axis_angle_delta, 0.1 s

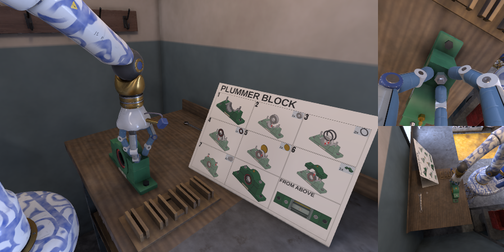R 402 -64 953, 0 0 -100, -93 36 0, 26, tips 0 -21 146, 18 10 146, -18 10 146. Base. Camera 51 -475 1292, 75 50 -43, 56 -83 1

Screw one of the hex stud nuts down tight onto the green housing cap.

position: 0.0 0.0 0.0; rotation: 0.02 -0.08 1.00 0.1; gripper: 1.8; thumb: 0.0 0.4 0.0; index: -0.4 -0.2 0.0; middle: 0.4 -0.2 0.0
